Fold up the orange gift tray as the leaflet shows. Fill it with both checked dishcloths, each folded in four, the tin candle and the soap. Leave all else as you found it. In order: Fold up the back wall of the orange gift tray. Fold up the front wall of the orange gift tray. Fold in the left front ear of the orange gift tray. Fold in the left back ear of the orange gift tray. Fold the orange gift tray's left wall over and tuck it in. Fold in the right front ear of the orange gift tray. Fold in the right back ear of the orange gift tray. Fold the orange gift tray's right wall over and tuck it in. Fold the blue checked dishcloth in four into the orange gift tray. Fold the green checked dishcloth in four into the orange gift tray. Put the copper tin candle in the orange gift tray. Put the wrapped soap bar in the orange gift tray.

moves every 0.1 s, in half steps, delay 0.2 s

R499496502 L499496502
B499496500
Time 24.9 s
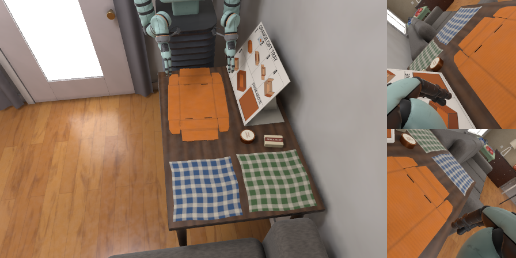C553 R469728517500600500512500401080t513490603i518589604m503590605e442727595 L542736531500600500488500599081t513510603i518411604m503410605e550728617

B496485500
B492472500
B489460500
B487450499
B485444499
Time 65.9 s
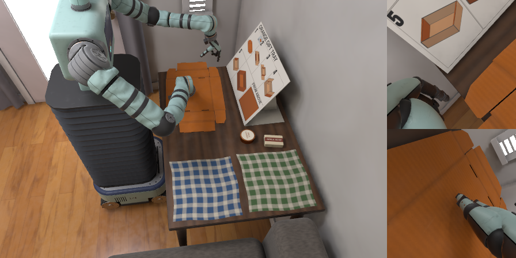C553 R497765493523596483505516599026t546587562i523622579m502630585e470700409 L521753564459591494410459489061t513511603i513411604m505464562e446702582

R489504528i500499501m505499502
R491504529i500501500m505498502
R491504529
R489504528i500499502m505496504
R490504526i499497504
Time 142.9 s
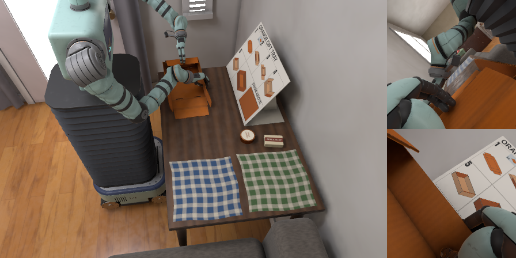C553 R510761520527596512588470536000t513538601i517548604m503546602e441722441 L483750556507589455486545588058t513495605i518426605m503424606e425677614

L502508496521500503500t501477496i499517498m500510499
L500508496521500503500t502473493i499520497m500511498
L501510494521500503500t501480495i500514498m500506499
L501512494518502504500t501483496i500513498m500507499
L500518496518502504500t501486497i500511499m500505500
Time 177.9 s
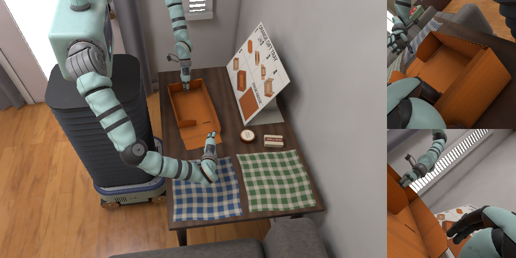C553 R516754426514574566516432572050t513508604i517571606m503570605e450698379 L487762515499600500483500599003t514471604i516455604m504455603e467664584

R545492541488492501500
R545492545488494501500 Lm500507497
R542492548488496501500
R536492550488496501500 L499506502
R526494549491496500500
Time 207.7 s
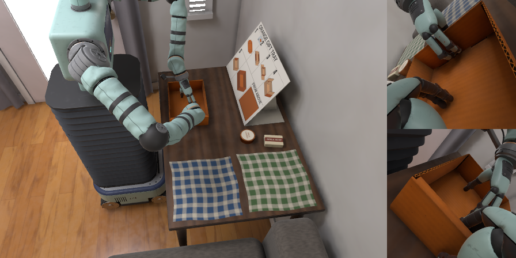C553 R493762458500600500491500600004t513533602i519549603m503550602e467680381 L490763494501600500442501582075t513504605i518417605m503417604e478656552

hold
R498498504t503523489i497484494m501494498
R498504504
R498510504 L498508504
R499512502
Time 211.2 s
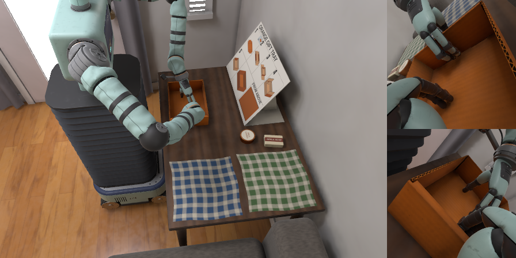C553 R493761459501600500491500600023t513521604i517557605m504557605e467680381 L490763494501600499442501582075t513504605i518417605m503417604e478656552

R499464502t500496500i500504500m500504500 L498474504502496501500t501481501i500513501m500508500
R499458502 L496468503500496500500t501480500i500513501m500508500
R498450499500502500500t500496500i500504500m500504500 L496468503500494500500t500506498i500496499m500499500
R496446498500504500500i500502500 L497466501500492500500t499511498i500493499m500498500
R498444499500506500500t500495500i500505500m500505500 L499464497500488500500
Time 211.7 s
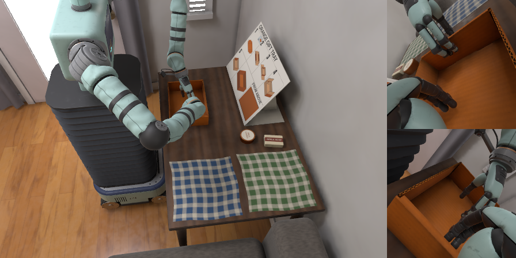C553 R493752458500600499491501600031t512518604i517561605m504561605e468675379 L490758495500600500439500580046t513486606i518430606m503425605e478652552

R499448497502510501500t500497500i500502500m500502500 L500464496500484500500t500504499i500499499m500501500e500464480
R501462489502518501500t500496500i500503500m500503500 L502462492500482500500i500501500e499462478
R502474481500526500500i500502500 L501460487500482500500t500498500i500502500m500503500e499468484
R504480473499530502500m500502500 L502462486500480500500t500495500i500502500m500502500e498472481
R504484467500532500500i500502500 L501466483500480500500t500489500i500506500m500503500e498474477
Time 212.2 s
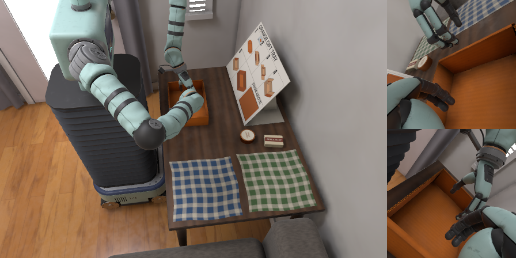C553 R493740456500600500503500600040t512513604i517566605m503566605e466667374 L490748493500600500429500570063t513498604i518423605m503423605e478643549

R508486460500532500500 L502472481500480500500t500497500i500501500m500501500e498480477
R509486451500532500500t500499500m500501500 L502478481500480500500t500492500i500505500m500504500e499490484
R511488448500534500500 L504484482500478500500t500503500i500499500m500502500
R511492448500534500500i500501500m500501500 L504486482500478500500i500501500m500502500
R509494451500534500500 L504488482500480500500t500504500e499500479
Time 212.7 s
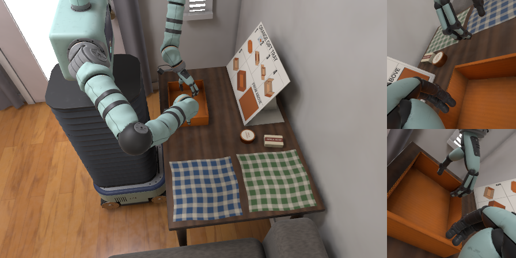C553 R496736445499600500533500594044t512511604i518568605m503568605e458662366 L491741488499600500417499555050t513490604i518428605m503427605e478637544

R508496455498532499500e448528478 L502488481500480500500t500501500m500501500e501510489
R508496460498532499500e429572478 L503488479500478500500e498510486
R508498460500534500500e424586487 L504488478501478498500t500499500e500512485
R508498460498536499500e428584498 L504490478501480498500i500501500m500501500e502520492
R507498461498534499500e435580507 L504492478500480500500i500501500m500500501e503524495
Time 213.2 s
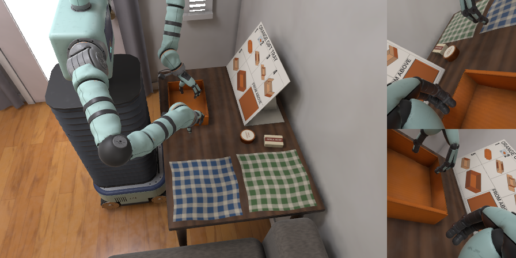C553 R499736432499600501561500579045t512511604i518569605m503568605e444666360 L493738482499600500407499537053t513493604i518428605m503428605e478637539

R508498464498534499500e443574513 L506492478498480499500m500501500e503528495
R507498466498534499500e450570518 L506492478498480499500t500499500e503530495
R506498468498532499500e456564524 L504492478500480500500i500501500m500502500e501532494
R505498469498530499500e461558528 L504492478500480500500m500501500e499532488
R505498471498530499500e469554530 L506494478501482498500t500495500i500503500m500502500e498522481
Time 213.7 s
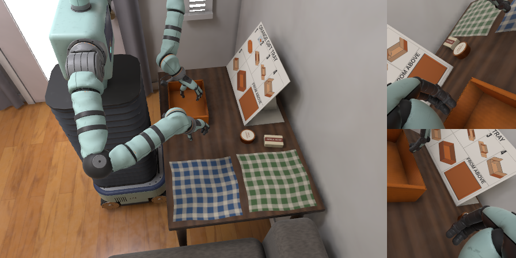C553 R502735421499600501583500556045t512511604i518569605m503568605e427686361 L495737476499600500402499518051t513492604i518429605m503429605e478643537

R505498471498528499500e473550529 L506496478499484497500t500499500i500501500m500501500
R504498473498526499500e479546532 L504496478498484499500i500501500
R503498475500526500500e483540532 L504494478500484500500t500501500
R503498479500524500500e489534528 L505494480501484498500
R503498484500516500500e493522519 L503496479501486498500t500499500
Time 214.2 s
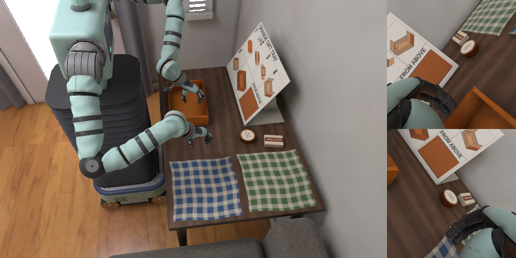C553 R504735412499600501595500532045t512511604i518569605m503568605e418700369 L497736469499600500400499501047t513490604i518431605m503431605e477648531

R503496484500512500500e496510509 L502496481498488499500i500501500m500501500
R501496489e498504504 L502496486498488499500
R499498497500502500500 L499498493
hold
R496496503 L499496502
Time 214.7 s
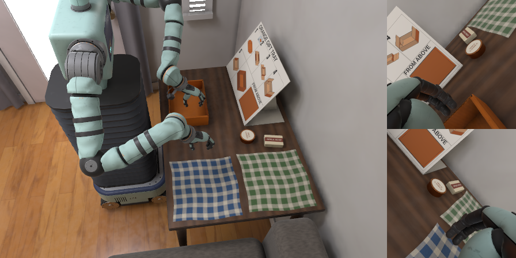C553 R505736408499600502598500520045t512511604i518569605m503568605e416705373 L498736464499600500401499488046t513490604i518431605m504431605e475650524

L499496502
B500499500
B500493500
B500482500
B500469499
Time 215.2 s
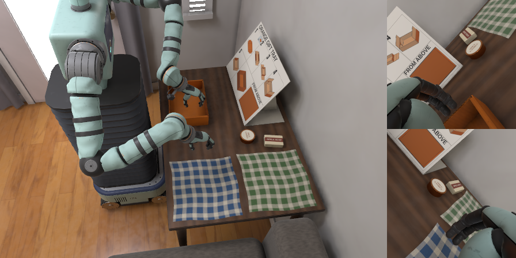C553 R505735408499600502598500519045t512511604i518569605m503568605e416705373 L498736463499600499401499488046t513490604i518431605m504431605e475650523

B500458499
B500449499
B500443499
B500440499
B500441499
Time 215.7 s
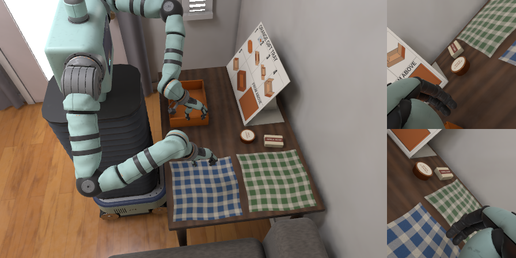C553 R507736386499600502598500519045t512511604i518569605m503568605e418705355 L501736442499600500401499489046t513490604i518431605m504431605e477650505

B500446499
B500453499
B500462499
B500474499
B500487499
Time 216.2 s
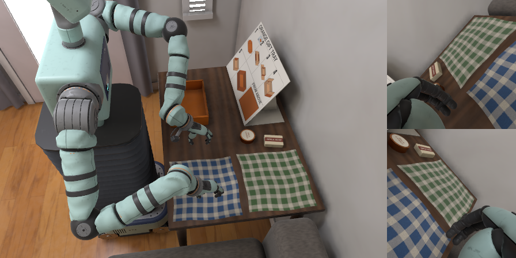C553 R510736356499600502598500519045t512511604i518569605m503568605e421705324 L504736412499600500401499489046t513490604i518431605m504431605e481650475

hold
hold
hold
hold
hold
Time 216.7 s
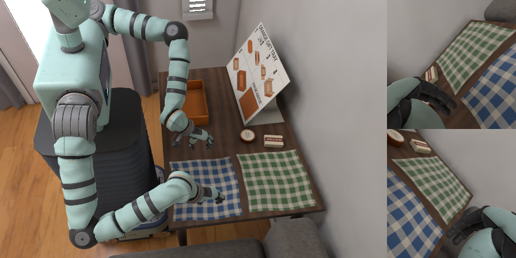C553 R510735352499600501598500519045t512511604i518569605m503568605e422705317 L505736408499600499401499489046t513490604i518431605m504431605e482650468

hold
hold
hold
hold
R497496505501496498500
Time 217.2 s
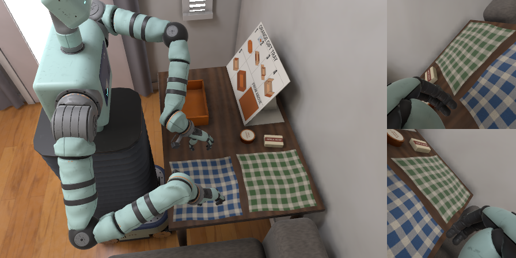C553 R511736351499600502598500519045t512511604i518569605m503568605e422705317 L505736407499600500401499489046t513490604i518431605m504431605e482650467

R497496512504490497500
R497494521504484495500
R497492534508476493500e499496497
R497488545512468488500e498494495
R495482553515464483500e495498496
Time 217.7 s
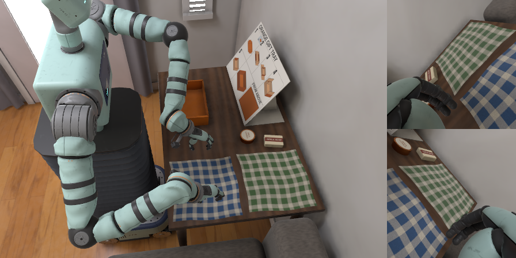C553 R510735355502600505596497528045t512511604i518569605m503568605e421705318 L505736407499600500401499489046t513490604i518431605m504431605e482650467

R495476557517460477500e495500497
R495466562522460473500e495498497
R496456565527462466500e495496497
R500448562532468460500e493496497
R503438554534476456500e492496498
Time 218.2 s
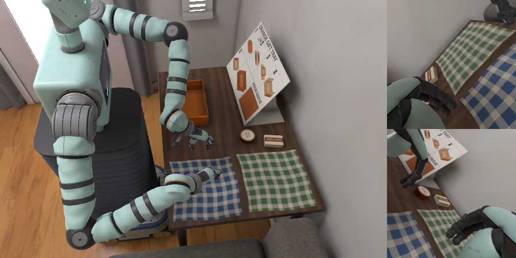C553 R510730369515597521580476555045t512511604i518569605m503568605e420704317 L505736407499600500401499489046t513490604i518431605m504431605e482650467

R509428542535486452500e492498498
R518422528537500453500e494500499
R528422511538514456500e496504503
R537424491536528461500e497506505
R545434470533540471500e499510511
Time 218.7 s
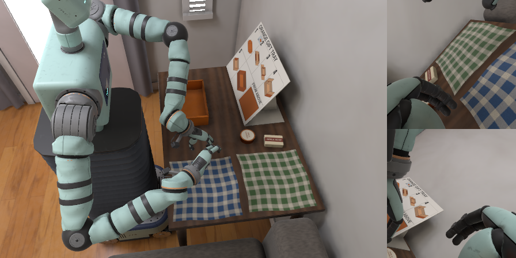C553 R514713382544574551551432553045t512511604i518569605m503568605e419703315 L505736407499600500401499489046t513490604i518431605m504431605e482650467

R549450457528548482500e500518513
R549472448523552493500e503520517
R542496442519552507500e505520518
R535526444511550523500e505518518
R523548451504544535500e506516516
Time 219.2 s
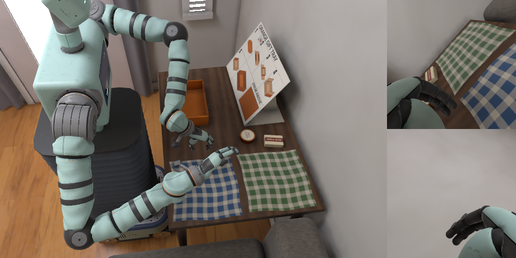C553 R527697373576546545546412513045t512511604i518569605m503568605e419704317 L505736407499600500401499489046t513490604i518431605m504431605e482650467

R509566458497536545500e507514514
R496580467492528551500e505512513
R481584474487518556500e505508509
R470584479484508559500e504504506
R459580483483498556500e504504506 L497498501
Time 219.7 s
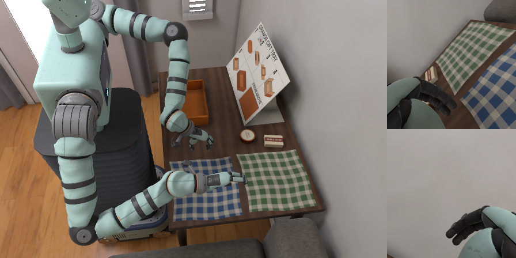C553 R532714359568571518573432490045t512511604i518569605m503569605e420708320 L505736407499600500401499489046t513490604i518431605m504431605e482650467

R454570485484492554500e503502504
R452558489484488548500e504502502
R454544494488486541500e504502502
R458536496490486535500e502500501
R464526497494486528500e503500499
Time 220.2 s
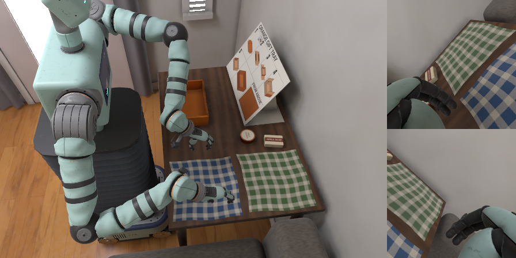C553 R519737353521598504598478501045t512511604i518569605m503569605e420709322 L505736407499600500401499489046t513490604i518431605m504431605e482650467

R472514498497488521500e503500499
R482506500498492514500e504500500
R491500500
hold
hold
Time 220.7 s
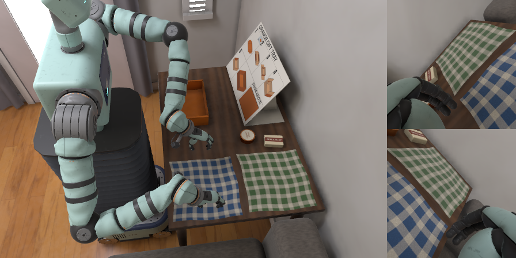C553 R511743352501600501599499512045t512511604i518569605m503569605e420710322 L505736407499600500401499489046t513490604i518431605m504431605e482650467

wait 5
R499504502 L497510501
R499514502 L499524502
R497522501 L499532502e497540501
R497526501 L499536502e497554507
R499528502 L498540504499500497500e495562511
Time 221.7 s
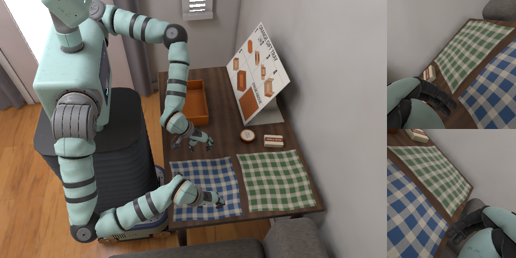C553 R511745352501600500599499512045t512511604i518569605m503569605e420710323 L505739407499600500401499489046t513490604i518431605m504431605e482652467

R496528503 L498542504e491564509
R496528503498500499500 L497542501501498498500e486564507
R497528501 L497542501e482562505
R497528501 L499542502499500497500e481560507
R499526502 L499538502e481556507
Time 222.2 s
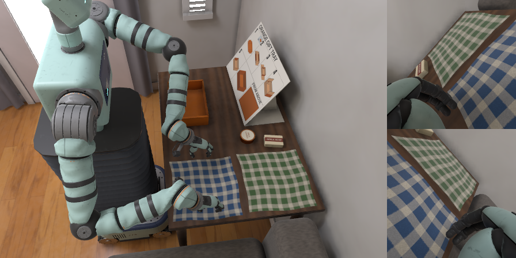C553 R511754352501600500599499512045t512511604i518569605m503569605e418712325 L505751407500600500401500489046t513490604i518431605m504431605e480669469

R499522502 L498534504e480550504
R497518501 L499528502e480542504
R497510501 L499514502e488526501
hold
hold
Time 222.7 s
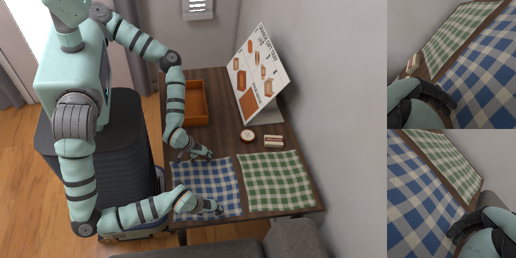C553 R511761352501600500599499512045t512511604i518569605m503569605e417714328 L505761407501600500401501488046t513490604i518431605m504431605e475683471

L497496501
hold
R497498501 L497500501
R497502501 L499502502
R499504502 L499502502
R499502502 L497502501
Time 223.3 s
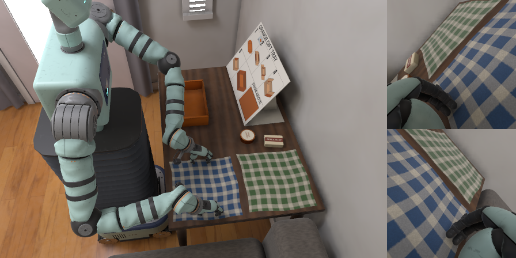C553 R511762352501600500599499512045t512511604i518569605m503569605e417714328 L505762407501600500401501489046t513490604i518431605m504431605e474684471

R497502501 L497502501
R497502501 L497502501
Rt501499500 L497504501
Lt500501500
R499504502t501499501 L499502502
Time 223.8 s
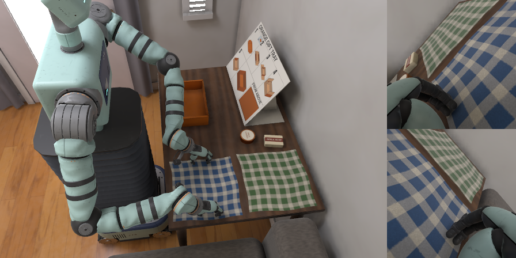C553 R511763352501600500599499512045t512511604i518569605m503569605e417714328 L505763407501600500401501488046t513490604i518431605m503431605e474685471

Rt501501501i500498500m500498501 Lt500498500i500502500m500502500
R497502501t501508500i500496500m500498500 Lt500491500i500505500m500503500
Rt502515498i500491499m500496499 L497504501t501482498i500511499m500505499
Rt502522496i500487498m500493499 Lt502476496i500514498m500507499
Rt502521496i500487498m500492499 L499502502i500513498m500507499
Rt501511498i500492499 L499502502t501491498i500507499m500506500
Rt500501500i500497500m500496500 Lt499500501
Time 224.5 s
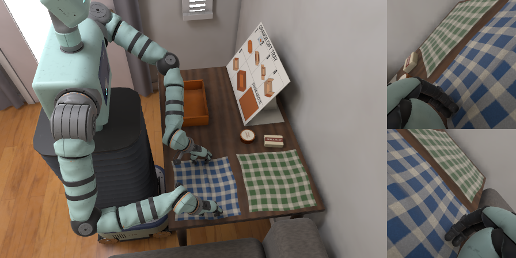C553 R511763352501600500599499512034t513518604i518563605m503566604e418714328 L505763407501600500401501488033t513482604i518438605m504435605e474685471

Rt499496502m500498501 L495502502t499504502i500501501m500503501
R497502501t499495502i500501501 Lt499506502i500499501m500501501
Rt499495502 Lm500501501
Rm500499501
Ri500502501 L497504501t499503501
